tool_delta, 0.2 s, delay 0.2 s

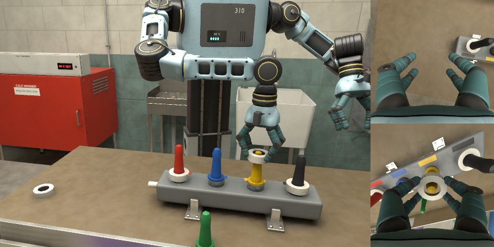R 200 310 684, -1 100 0, 84 0 -55, 41, tips 19 -28 131, 19 29 131, -19 28 131, -19 -28 131. L 471 242 721, 4 90 -42, -100 6 4, 60, tips 19 38 131, 19 -38 131, -19 -38 131, -19 38 131. Base. Camera 493, 0 32 95, 100 0 0

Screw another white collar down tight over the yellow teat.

R501499570500500502485t499508499i500486497m501487497r501514497 L500500500500500500499t500500500i500500500m500499500r500501500 B500500500
